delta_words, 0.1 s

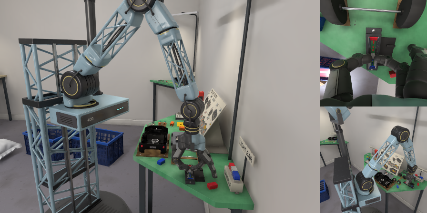R 142 521 828, 2 100 0, 100 -2 -7, 3, tips 0 -16 158, 30 100 173, 0 10 160, -30 100 173. Camera 545, 1 28 96, 100 -2 0

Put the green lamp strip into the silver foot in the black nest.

R right 0 open 4t500498500i500501500m500503500r500501500
